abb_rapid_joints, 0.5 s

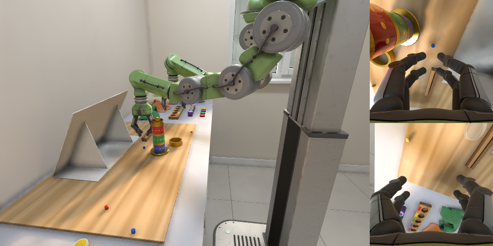R joints 20 -12 81 46 62 -150 16, 485 -345 949, 0 0 -100, 90 43 0, 100, tips 19 -58 146, 18 59 147, -18 58 147, -18 -58 147. L joints -29 36 27 35 137 123 -2, 582 -82 888, 0 1 -100, 98 20 0, 22, tips 18 19 147, 18 -19 147, -18 -19 147, -18 19 147. Torso joints 721. Base. Camera 238 777 1260, 15 -93 -34, -99 -16 -2
T_ROB_R: MoveAbsJ [20.0,-12.5,80.5,45.5,61.7,-149.8,16.0], vmax, fine, tool0;
T_ROB_R: g_MoveTo 100.4;
T_ROB_R: Set_thumb [18.5,-57.9,146.5];
T_ROB_R: Set_index [18.4,58.5,146.6];
T_ROB_R: Set_middle [-18.4,58.0,146.5];
T_ROB_R: Set_ring [-18.4,-58.2,146.5];
T_ROB_L: MoveAbsJ [-29.2,36.3,27.5,35.2,137.0,123.2,-1.9], vmax, fine, tool0;
T_ROB_L: g_MoveTo 21.5;
T_ROB_L: Set_thumb [18.5,18.8,146.8];
T_ROB_L: Set_index [18.4,-18.7,146.9];
T_ROB_L: Set_middle [-18.4,-18.5,146.7];
T_ROB_L: Set_ring [-18.4,18.6,146.7];
Set_torso [720.7];
Set_base [0.0,0.0,0.0];

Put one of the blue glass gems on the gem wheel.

T_ROB_R: MoveAbsJ [20.0,-12.4,80.5,45.5,61.7,-149.8,16.0], vmax, fine, tool0;
T_ROB_R: g_MoveTo 100.5;
T_ROB_R: Set_thumb [18.5,-58.5,146.5];
T_ROB_R: Set_index [18.4,58.4,146.6];
T_ROB_R: Set_middle [-18.4,58.2,146.1];
T_ROB_R: Set_ring [-18.4,-57.7,146.1];
T_ROB_L: MoveAbsJ [-28.5,36.5,25.5,35.4,138.7,120.2,-1.1], vmax, fine, tool0;
T_ROB_L: g_MoveTo 21.9;
T_ROB_L: Set_thumb [18.5,19.0,146.9];
T_ROB_L: Set_index [18.4,-19.6,147.4];
T_ROB_L: Set_middle [-18.4,-18.8,146.8];
T_ROB_L: Set_ring [-18.4,18.4,146.7];
Set_base [0.0,-0.1,0.0];
